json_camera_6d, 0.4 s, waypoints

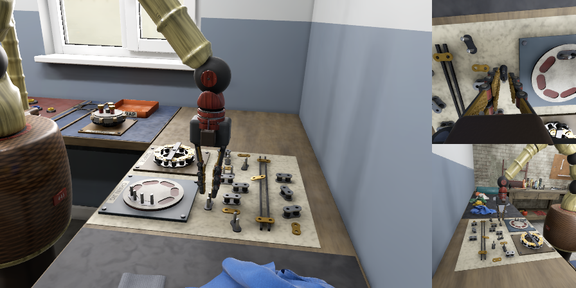R -18 107 817, -4 93 37, -99 -9 12, 18. Base. Camera 1261, 4 -93 -37
{"arm": {"position": [-0.018, 0.107, 0.817], "rotation": [-0.144, 0.360, -0.922, -0.989, -0.089, 0.120], "gripper": 0.018}, "base": [0.000, 0.000, 0.000]}

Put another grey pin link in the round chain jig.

{"arm": {"position": [-0.019, 0.139, 0.830], "rotation": [-0.148, 0.361, -0.921, -0.989, -0.083, 0.126], "gripper": 0.018}, "base": [0.000, 0.000, 0.000]}
